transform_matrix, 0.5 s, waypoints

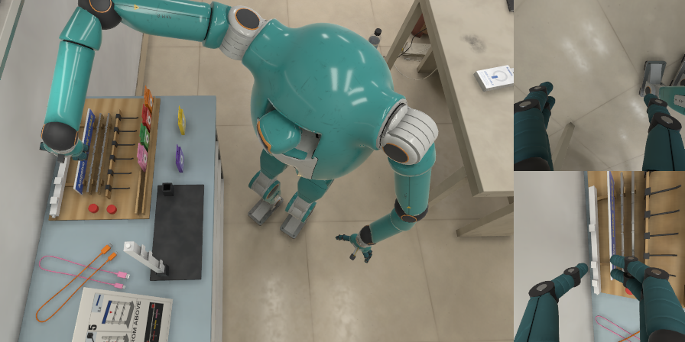R 514 -480 969, 4 -46 -89, -59 71 -39, 32, tips 0 -25 146, 12 24 146, -12 24 147. L 30 365 350, 0 0 -100, 3 -100 0, 126, tips 0 75 145, 12 -74 147, -12 -74 147. Base. Camera 562 209 1916, -33 -23 -92, -62 79 3
right matrix: -0.808 -0.587 0.040 0.514 -0.537 0.709 -0.457 -0.480 0.240 -0.391 -0.889 0.969; gripper: 0.032; thumb: 0.000 -0.025 0.146; index: 0.012 0.024 0.146; middle: -0.012 0.024 0.147
left matrix: 1.000 0.025 0.003 0.030 0.025 -1.000 -0.003 0.365 0.003 0.003 -1.000 0.350; gripper: 0.126; thumb: 0.000 0.075 0.145; index: 0.012 -0.074 0.147; middle: -0.012 -0.074 0.147
base: 0.000 0.000 0.000

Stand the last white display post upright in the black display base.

right matrix: -0.809 -0.587 0.039 0.512 -0.537 0.710 -0.456 -0.481 0.240 -0.390 -0.889 0.969
left matrix: 1.000 0.024 0.004 0.029 0.024 -1.000 -0.001 0.364 0.004 0.001 -1.000 0.351
base: 0.012 0.006 0.000
